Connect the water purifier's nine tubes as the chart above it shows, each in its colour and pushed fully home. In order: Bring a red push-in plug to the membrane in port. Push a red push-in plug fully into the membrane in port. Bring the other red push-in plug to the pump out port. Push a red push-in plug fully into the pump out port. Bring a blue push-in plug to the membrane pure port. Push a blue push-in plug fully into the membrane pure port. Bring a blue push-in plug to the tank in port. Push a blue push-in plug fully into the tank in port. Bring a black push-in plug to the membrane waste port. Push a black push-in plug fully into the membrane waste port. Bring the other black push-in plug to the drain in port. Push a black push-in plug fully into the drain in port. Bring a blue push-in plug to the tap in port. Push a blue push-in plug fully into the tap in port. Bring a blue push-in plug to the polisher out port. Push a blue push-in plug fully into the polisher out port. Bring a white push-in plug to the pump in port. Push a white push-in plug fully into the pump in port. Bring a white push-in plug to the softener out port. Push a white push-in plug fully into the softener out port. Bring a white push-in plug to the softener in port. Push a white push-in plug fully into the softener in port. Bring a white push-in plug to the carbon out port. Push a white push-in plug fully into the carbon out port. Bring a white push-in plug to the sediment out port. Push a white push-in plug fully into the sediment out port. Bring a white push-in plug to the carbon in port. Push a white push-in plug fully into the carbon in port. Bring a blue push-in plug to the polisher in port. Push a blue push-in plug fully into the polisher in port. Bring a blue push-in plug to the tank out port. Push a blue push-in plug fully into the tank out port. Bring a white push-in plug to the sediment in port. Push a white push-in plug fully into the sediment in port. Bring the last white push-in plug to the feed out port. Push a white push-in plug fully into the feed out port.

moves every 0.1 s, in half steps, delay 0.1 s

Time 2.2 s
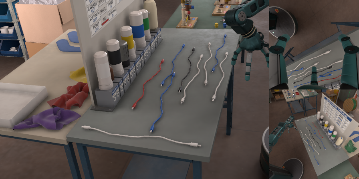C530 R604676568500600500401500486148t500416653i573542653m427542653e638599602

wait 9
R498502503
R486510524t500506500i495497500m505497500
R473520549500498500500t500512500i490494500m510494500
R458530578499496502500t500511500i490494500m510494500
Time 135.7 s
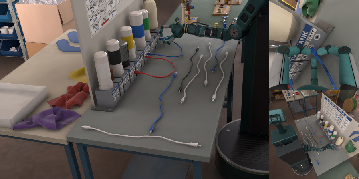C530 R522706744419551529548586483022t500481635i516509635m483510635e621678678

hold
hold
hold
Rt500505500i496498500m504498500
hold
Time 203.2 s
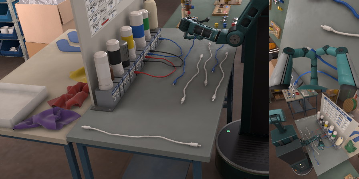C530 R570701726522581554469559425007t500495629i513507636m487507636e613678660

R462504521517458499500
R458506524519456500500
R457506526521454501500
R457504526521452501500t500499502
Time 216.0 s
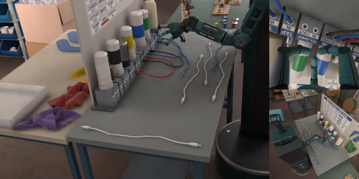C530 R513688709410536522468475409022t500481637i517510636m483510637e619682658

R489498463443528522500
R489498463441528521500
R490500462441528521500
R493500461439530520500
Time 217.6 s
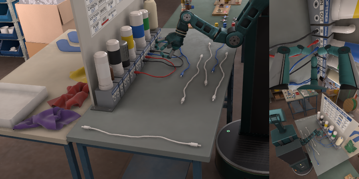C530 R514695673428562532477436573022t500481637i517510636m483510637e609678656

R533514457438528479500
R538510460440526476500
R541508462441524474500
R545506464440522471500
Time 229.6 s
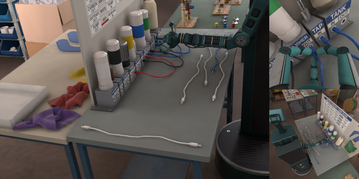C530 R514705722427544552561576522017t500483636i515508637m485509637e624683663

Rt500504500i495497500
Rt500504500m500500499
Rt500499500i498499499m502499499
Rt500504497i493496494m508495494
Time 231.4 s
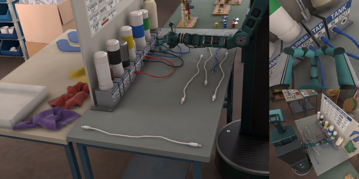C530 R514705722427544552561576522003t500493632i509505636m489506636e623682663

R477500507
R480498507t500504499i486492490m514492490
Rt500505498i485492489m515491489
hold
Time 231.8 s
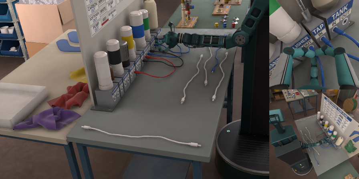C530 R513705722427544552561576522003t500493632i509505636m489506636e621682664

hold
R499492497501498503500t500504499i487492490m514492490
R517482487501496503500t500497501i495497495m507496495
R536464475499492502500t500490503i504502499m498501499
R553442457498488503500t500488504i508504499m494503499
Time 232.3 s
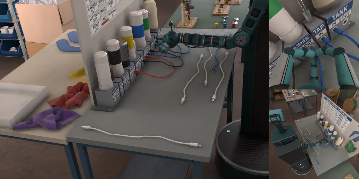C530 R514705721426544551560576523003t500493633i509505637m489506637e624683662

R558434430496476502500t500491503
R547442414495464497500
R533470401493454489500
R529498392491450480500
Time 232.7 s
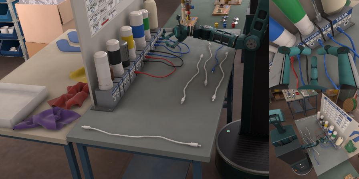C530 R525692707418544536555577531020t500482636i516509636m484509636e636686656

R534512385491448476500
R537514383492450474500
R540516382492450474500
R537516383490450473500
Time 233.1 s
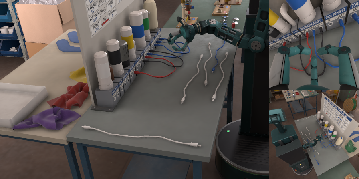C530 R531693683419559504554571546021t500481636i517510636m484509636e641687653

R535516383490450473500
R536514384490450473500
R540512382491448472500
R542510383491448472500
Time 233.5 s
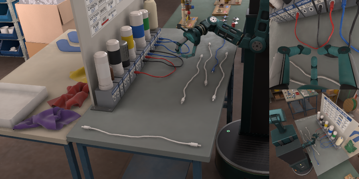C530 R540697658436572475548564560021t500481636i517510636m484509636e640687652

R541508385491450472500
R540510389492452474500
R534508408494460478500
R526506432494470483500
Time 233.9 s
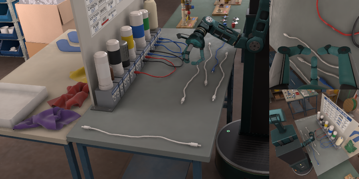C530 R550700633464581453538558572021t500481636i517510636m484509636e635687652

R515502460496482491500
hold
hold
R500500500
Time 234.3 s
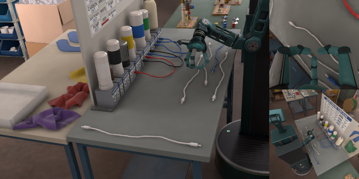C530 R554701624478582448532557576021t500481636i517510636m484509636e632686652

R500500500
B507500500
B521500498
B536500496
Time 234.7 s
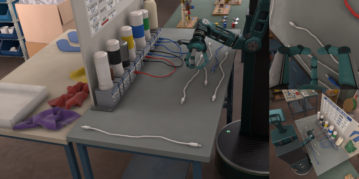C530 R553700623477582447532558575021t500481636i517510636m484509636e632686651

B548500494
B555500492
B558499492
B555499492
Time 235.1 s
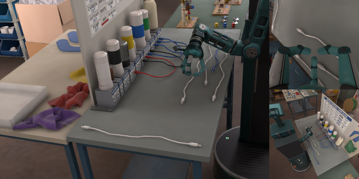C530 R545701604477582448533557575021t500481636i517510636m484509636e626686634

B548500494
B536500497
B521500497
hold
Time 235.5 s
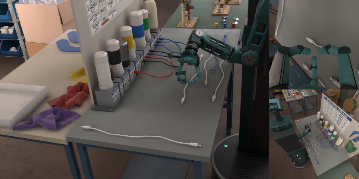C530 R538701588476582448534557575021t500481636i517510636m484509636e618686615

hold
hold
hold
hold
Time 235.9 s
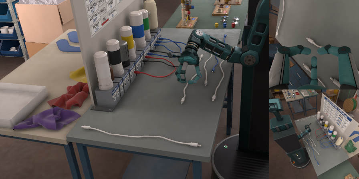C530 R538700589475582448534558574021t500481636i517510636m484509636e618686613

R499502486500498500500
R503500479500496500500
R504500477500494500500
R505500480
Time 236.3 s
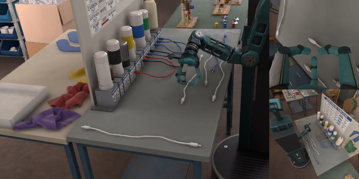C530 R539701586477582448533557575021t500481636i517510636m484509636e618686613

R502502485500498500500
hold
hold
hold
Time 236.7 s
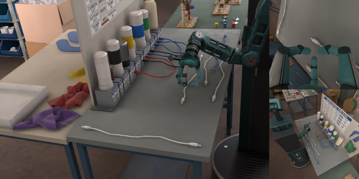C530 R539701583477582448532557576021t500481636i517510636m484509636e618686612

hold
hold
R490512485500494500500
R480524472500490500500
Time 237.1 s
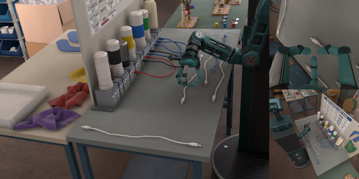C530 R539701583478582447532557576021t500481636i517510636m484509636e618686612

R473536468500490500500
R474544469500492500500
R482542475500494500500
R489536487500496500500
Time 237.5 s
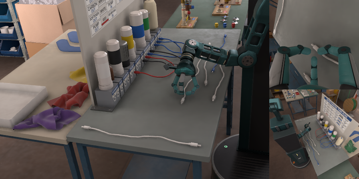C530 R534708577481582446527557578021t500481636i517510636m484509636e613685612

R495530492
R498524496
R500516500
hold
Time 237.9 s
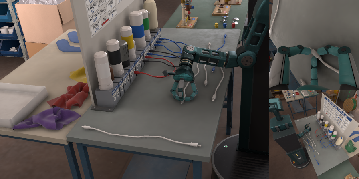C530 R533714574482582445525557578021t500481636i516509636m484509636e612685611

hold
R500510500t500503500i498499501m501499501
Rt500505500i497498501m503498501
Rt500505500
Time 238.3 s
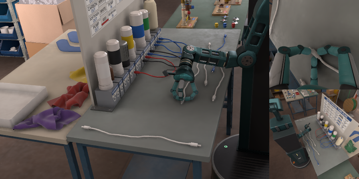C530 R533714575482582446525557578019t500483636i515509636m485509636e612685611

Rt500504500i496498500m503498501
Rt500501499i498499498m502499499
Rt500503497i494496495m506497496
R501506498
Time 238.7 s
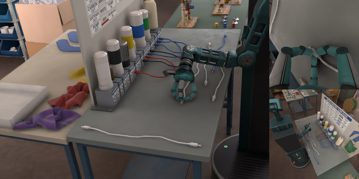C530 R533714575482582446525557578013t500487636i514508637m487508637e612685611

R501490498m506496496
R501472498i493496495m507496495
R500458500t500501499i492495494m508496494
R499458502t500502500i491495494m508495494
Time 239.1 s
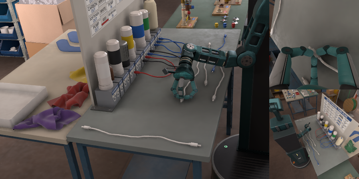C530 R533711574483582446525557578012t500489634i514508636m487508636e612685611

R500474500t500502499i490495493m509495493
Ri489494493m510495493
Ri489494492m511494492
R500500500t500502500i488494491m512494491
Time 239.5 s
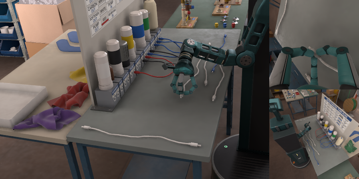C530 R533706574482582446525557578011t500490633i513508636m487508636e611684611

Ri487493490m512494490
Rt500502500m513493490
Ri486493489m514493489
Rt500502499i485493488m515493488
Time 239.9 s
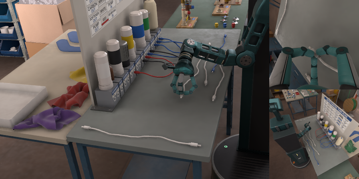C530 R533706575482582446525557578010t500491633i513508636m487508636e611684611

Ri484492487m515492487
Ri484492487m516492487
Rt500503499i483492486m517492486
Ri482492485m517492485
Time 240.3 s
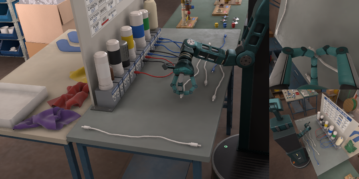C530 R533706575482582446525557578010t500491632i513508636m487508636e611684611

R496498502500502500500i482491484m518491484
R480492509497512505500t500503500i481491483m519491484
R464484518492522509500i480491482m519491483
R447482527488534512500i480491483m519491483
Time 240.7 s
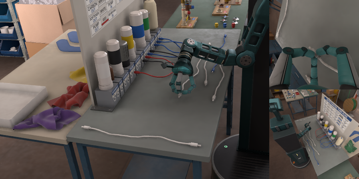C530 R531706575479581446527558577009t500492631i513508636m487508636e611684612

R434486533488544516500t500501501i480491483m519491483
R431492538489548519500i481492484m519492484
R433496542489548522500t500501502i481492484m518492484
R437496544489550522500t500500502i481493484m518493484
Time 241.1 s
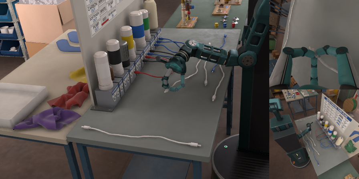C530 R515702583452572449542569559009t500492632i513508636m487508636e614685612

R439496543491550523500i481493483m519493484
R443496541494550522500i481493484m518493484
R448496541496550523500t500500502i482493485m518493485
R456494543498550520500i482494485m518494485
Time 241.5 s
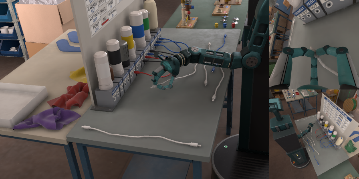C530 R502701593427560467548579538009t500491633i513507636m487507636e617686611

R461496546501552517500i482494484m518494485
R467494548506554513500i483494485m517494486
R475494550509554508500i483494486m516494487
R483494548512550500500t500500501i483495486m516495487
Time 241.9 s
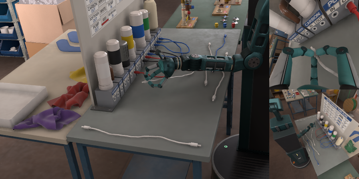C530 R494700602415552494549584523010t500491634i513507636m487507635e618686609

R490498548516546493500i484495487m516495488
R496496549521544484500i484495487m516495488
R500500551525542478500i484495487m516495488
R492516556526536476500i484495487m515495488
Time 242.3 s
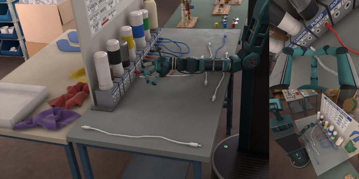C530 R492699616423554533561578513010t500490635i513507636m487507636e614685606

R480534558526530476500i484495487m515495488
R467536548517520482500i484496487m515496488
R458528531508508491500i484496487m515496488
R470516515t500500501i484496487m515496488
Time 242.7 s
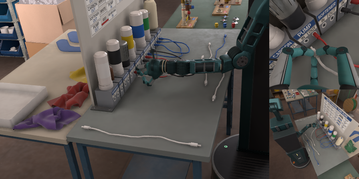C530 R487705627439558555574567511010t500490635i513507635m487507635e602681605

R491504504501500498500i484496487m515496488
Ri484496487m516495488
Rt500500499i484496487m515496488
R500500500t500501499i484496487m515496488
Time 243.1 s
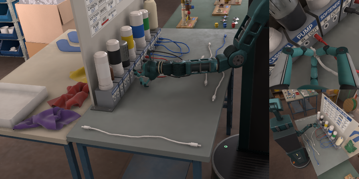C530 R485706628440558555574566512010t500489636i513507635m487507635e598680605

Ri484496488m515496488
Rt500503499i482494486m518494486
R500500500t500504498i480493484m520493484
R496498502503498507500i480493484m520493484
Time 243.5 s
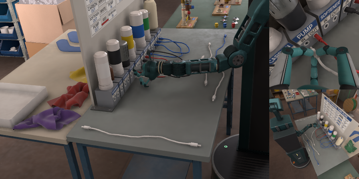C530 R485706628440558555574566512011t500489635i513507635m487507635e598680605

R491498504505494515500i481494484m519494485
R485500505506492517500i481494485m518494486
R483498506505492515500i481494485m518494486
R486498503503494511500i481494485m518494486
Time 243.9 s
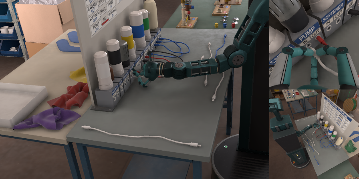C530 R482706629433550554567572517011t500489635i513507635m487508635e598680605

R493500500i481494486m518494486
Ri482494486m518494486
R497498501i482494486m518494486
Ri481494485m518494486
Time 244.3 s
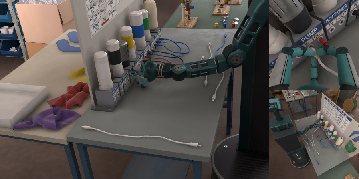C530 R481706629430547553564574519010t500489635i513507635m487508635e597679606

R496498502i481494485m518494486
R495500501i481495485m518494486
R493500503i482495486m518494487
Ri481494485m519494485
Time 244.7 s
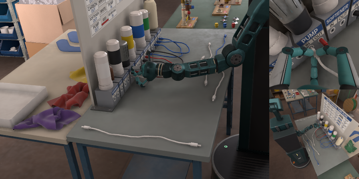C530 R480705630430547554564574519011t500489635i513507635m487508635e596679606

Ri481494485m519494485
Ri481494484m519494485
Ri481494485m519494485
Ri481494485m519494485
R492500502t500504497i481494485m519494485
R486500503499500497500i481494485m519494485
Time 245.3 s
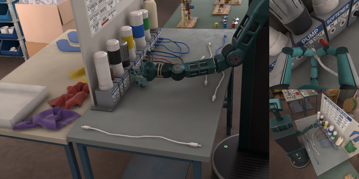C530 R479705630430547554564574519011t500489635i513507635m487508635e596679606

R486500503i480494485m519493485
Rt500505498i480494484m520493484
Rt500505497i479493482m521492482
Rt500506497i478493482m522492482
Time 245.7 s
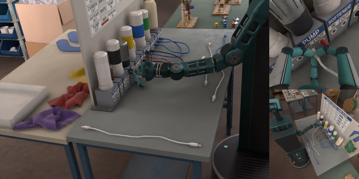C530 R478705630431548554565573519010t500489634i513507635m487507635e594678606

Rt500505497i482492485m519492485
R496500500t500502499i491497495m509497495
R497500498t500499500i500500501m500500501
Ri501500500m499500500
Rt500497500i502501500m498501500
Rt500497500m498501499
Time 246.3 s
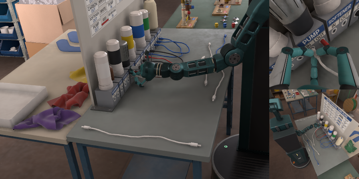C530 R478705630431548554565573519012t500489634i514508636m487508635e594678606

Rt500496501i503502500m497502500
Rt500496501
Rt500496501m499500500
R504500498502498501500t500496501i500500499
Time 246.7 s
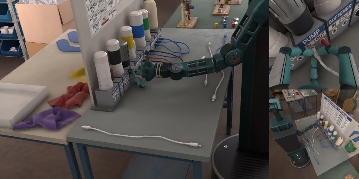C530 R478706630430548553565573519018t500486634i517510635m484509635e594678606

R511500497502496504500t500496501i499499500
R516502496501496505500t500497501
R516500496503496507500t500498501i500500501m499500501
R512500495501496505500
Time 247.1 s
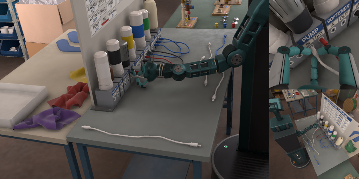C530 R480706629428545552562575521021t500482635i516509635m484509635e597679606

Rt500499501
Rt500499501
Ri501501501
hold
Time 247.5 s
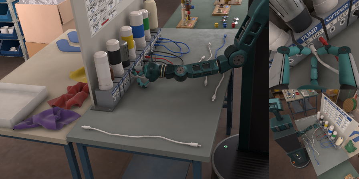C530 R481706629426544551561576523022t500480636i516510636m483510636e599680606

hold
Rt500505500i496498500m503498501
hold
R499500502t500505500i496497500m504498500
Rt500504500i496497500m505497500
Rt500504500i496498500
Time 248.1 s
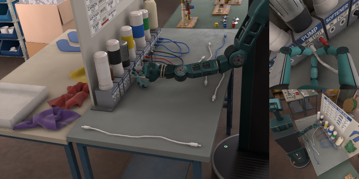C530 R481706629426544551561576523015t500485636i514508636m486508637e599680606

Rt500504500i496498500m504498500
Rt500503498i494497496m505497496
Rt500508494i486492489m513493490
Rt500509493i485492488m514492489
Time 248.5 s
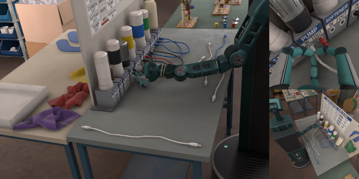C530 R481706629426544551561576523009t500489636i512507638m489506637e599680607

hold
Rt500508495
Rt500508495
Rt500507496i486492489m512493491
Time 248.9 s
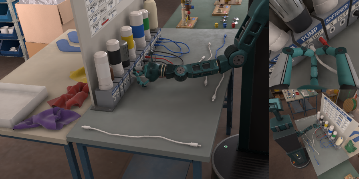C530 R481705629426544551561576523007t500490635i512507638m490506636e599680606

hold
R497500501
R492500502
R488500505i485491488
R483500506t500508495i484491487m514492489
R479500508t500509494i482490485m515491488
R475500511i482489484m516491487
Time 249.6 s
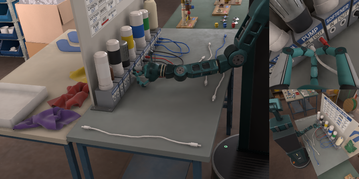C530 R481705629426544551561576523007t500491634i512507638m490506636e598680606

R473500510t500510493i480489482m518490486
R476502509t500511493i479488481m518489485
Rt500512493i478487480m519489485
Rt500512492i477487479m520488484
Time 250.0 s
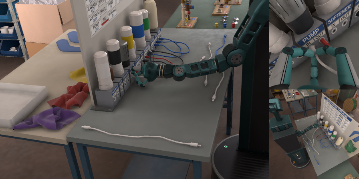C530 R480705629426544551561576523007t500491633i512507638m489506635e596679607

hold
hold
R503496502500502500500t500511493i479488480m519489485
R524486498501500498500t500504497i486492488m512493492
R543468498507496497500t500492503i499499495m499500499
